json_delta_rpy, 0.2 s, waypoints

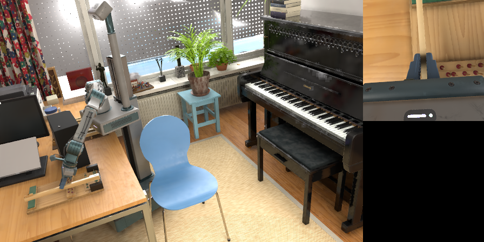R 563 525 89, 50 -16 -85, -31 -95 0, 10. Base. Camera 830 2021 1039, -53 -73 -44, -77 63 -12

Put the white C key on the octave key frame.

{"arm": {"position": {"x": 1.0, "y": -0.2, "z": -5.1}, "rotation": {"roll": 0.1, "pitch": 0.2, "yaw": 0.1}, "grip": 0.00}, "base": {"forward": 0.1, "left": 0.0, "turn_left": 0.0}}
